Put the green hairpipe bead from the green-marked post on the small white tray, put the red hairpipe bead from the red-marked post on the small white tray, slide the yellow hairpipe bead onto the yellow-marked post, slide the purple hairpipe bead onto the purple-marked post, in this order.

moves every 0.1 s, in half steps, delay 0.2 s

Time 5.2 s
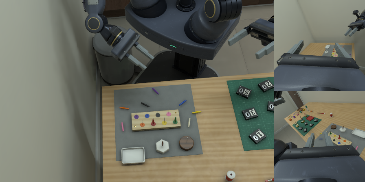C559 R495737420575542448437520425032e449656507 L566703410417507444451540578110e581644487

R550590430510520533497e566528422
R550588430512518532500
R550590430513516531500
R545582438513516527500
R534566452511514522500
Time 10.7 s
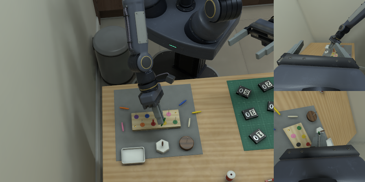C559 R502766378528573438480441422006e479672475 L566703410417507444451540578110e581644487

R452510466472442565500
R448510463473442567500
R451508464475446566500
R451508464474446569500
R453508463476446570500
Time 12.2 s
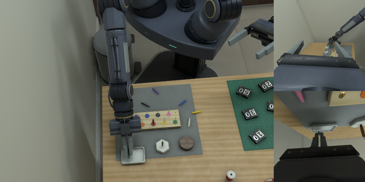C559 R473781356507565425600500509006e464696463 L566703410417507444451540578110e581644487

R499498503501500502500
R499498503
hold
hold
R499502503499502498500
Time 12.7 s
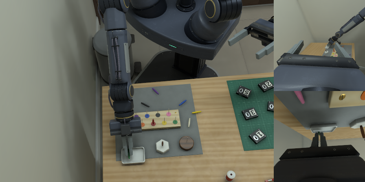C559 R473782356507566425600501509006e465696462 L566703410417507444451540578110e581644487

R501508502
R501514502
R499514503
R499510503
R500508504
hold
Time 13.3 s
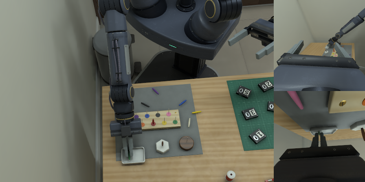C559 R473784356507565425600500509006e465698462 L566703410417507444451540578110e581644487

hold
R501498502
hold
hold
hold
R499498503500500500510
R499498503500500500507
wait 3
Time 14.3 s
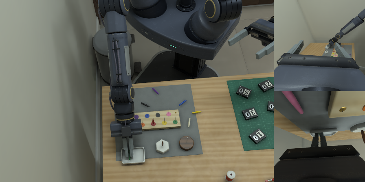C559 R473786356507566425600500509006e465699461 L566703410417507444451540578110e581644487

hold
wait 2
R501486502
R503472505500502500500
R511446517502508499500
R520428532504514500503
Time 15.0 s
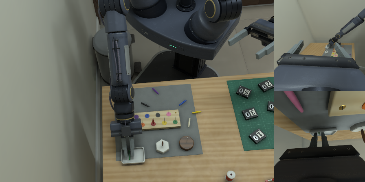C559 R473784356506565425600500509013e465698461 L566703410417507444451540578110e581644487

R537424553507524501500
R548438570511534499504
R558458585513544498500
R563478596513550498500
R566500597511550499500
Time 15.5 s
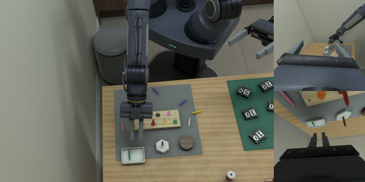C559 R481769368493570429599499489017e487680469 L566703410417507444451540578110e581644487

R558516590509546500500e676552571
R544528570504536500500
R527530545503524501500
R512526523
R504514507502504499500
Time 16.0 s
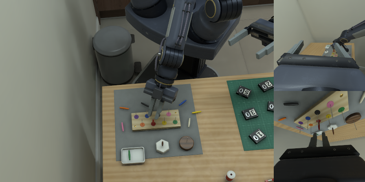C559 R496771388469575441588499453017e532685486 L566703410417507445451540578110e581644487

R499506503
R499502503
hold
hold
hold
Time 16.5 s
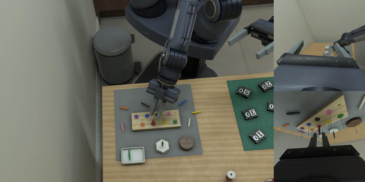C559 R497774390468576443587500450017e536689487 L566703410417507444451540578110e581644487

R498508501500500500497
R496518497
R496526496498500501500
R497530495
R498524496
R497514499
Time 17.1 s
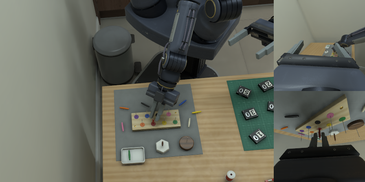C559 R496778389467575443587500450014e536691485 L566703410417507444451540578110e581644487

R498504501
hold
hold
R498498501500500500497
hold
hold
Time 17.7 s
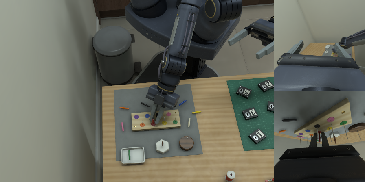C559 R496781389467575443587500450014e536694484 L566703410417507444451540578110e581644487

R499498503500500500497
hold
R499498503500500500497
hold
hold
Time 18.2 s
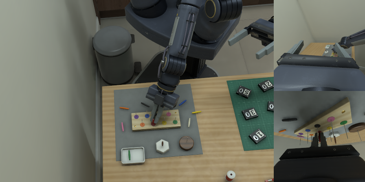C559 R496781388467575443587500450006e536694484 L566703410417507444451540578110e581644487

R501500502500500500506
hold
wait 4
R499492503
R499484503
R499468503
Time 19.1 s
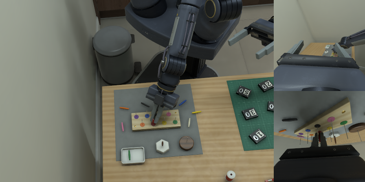C559 R496781388467575443587500450006e536694484 L566703410417507444451540578110e581644487

R499458503
R499450503
R499448503
R499450503
R497454499496502497500
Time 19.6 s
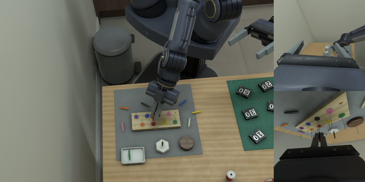C559 R496774389467575443587500450006e536689486 L566703410417507444451540578110e581644487

R495472489489518483500
R489488478479534466500
R483504470471548450500
R481512467469552442500
R480518465468556435500
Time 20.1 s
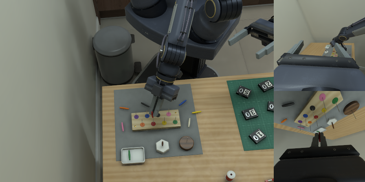C559 R495765386469575441579486440006e534685487 L566703410417507444451540578110e581644487

R482520464470556435500
R480518465473556433500
R482518464474556430500
R482516464479554430500
R482516464481552431500
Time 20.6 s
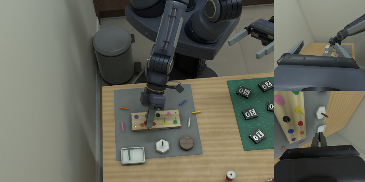C559 R490769377480572434520437425006e524686478 L566703410417507444451540578110e581644487

R480516465482552428500
R483518466482552428500e414502467
R480516465486552427500e417510467
R483516466490550427500
R482516464492548426500
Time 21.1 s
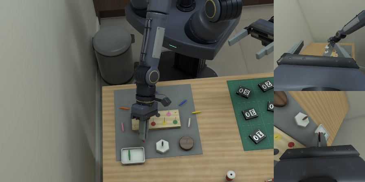C559 R485775367492569428443438446006e504686469 L566703410417507444451540578110e581644487

R483518466495546427500
R484514472497538439500
R490514480499528453500
R495510489500516473500
R496506497
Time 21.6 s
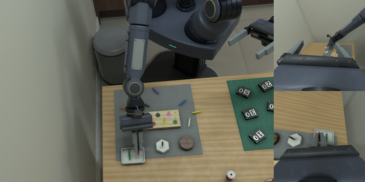C559 R481780358504566425402488483006e488692462 L566703410417507444451540578110e581644487

R500500500498502496500
hold
R497498504500500500500
hold
hold
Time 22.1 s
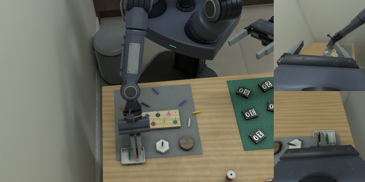C559 R480781356507565424400500491006e485695461 L566703410417507444451540578110e581644487

hold
R499504503
R499510503501500502500
R497514504
R499514503
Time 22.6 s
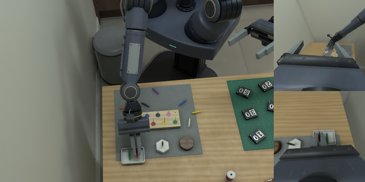C559 R480782356507565424400500491006e486695461 L566703410417507444451540578110e581644487

R497512504
R501508502
hold
hold
hold
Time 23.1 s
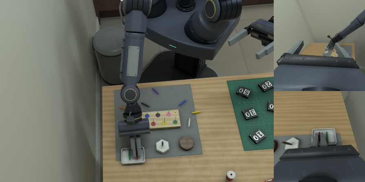C559 R480786356507565425400499491006e485697460 L566703410417507444451540578110e581644487

hold
hold
hold
R500500504500500500510
R500500504500500500507
hold
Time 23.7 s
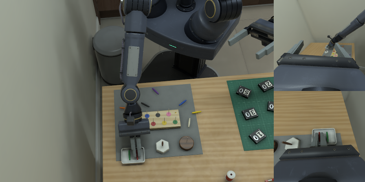C559 R480786356507565425400499491006e485697460 L566703410417507444451540578110e581644487

hold
hold
hold
hold
hold
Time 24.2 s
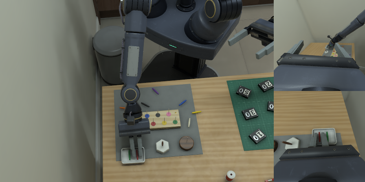C559 R480786356507565425400499491013e484697460 L566703410417507444451540578110e581644487

hold
hold
hold
hold
hold
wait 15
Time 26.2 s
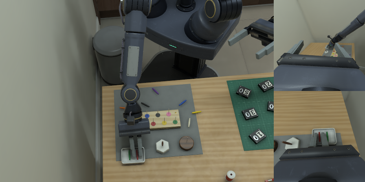C559 R480786356507565425400499491013e484697460 L566703410417507444451540578110e581644487

hold
hold
hold
hold
hold
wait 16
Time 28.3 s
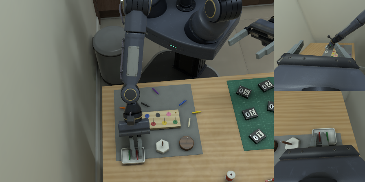C559 R480786356507565425400499491013e484697460 L566703410417507444451540578110e581644487

hold
hold
hold
hold
hold
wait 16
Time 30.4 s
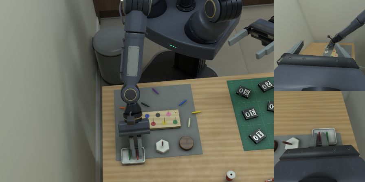C559 R480786356507565425400499491013e484697460 L566703410417507444451540578110e581644487

hold
hold
hold
hold
hold
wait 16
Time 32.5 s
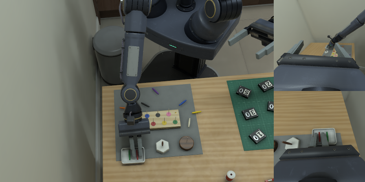C559 R480786356507565425400499491013e484697460 L566703410417507444451540578110e581644487

hold
hold
hold
hold
hold
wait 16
